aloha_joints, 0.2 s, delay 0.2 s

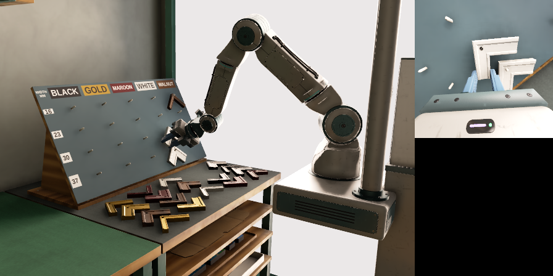R joints -27 41 -25 119 -3 -39 -116, 690 57 123, 88 2 -47, -31 -72 -62, 29. Torso joints 510. Camera -277 1203 449, 55 -81 -20, -82 -57 1
[-0.474, 0.717, -0.429, 2.075, -0.045, -0.677, -2.024, 0.26, 0.510]

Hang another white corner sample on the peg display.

[-0.462, 0.748, -0.424, 2.032, -0.049, -0.667, -2.014, 0.00, 0.510]
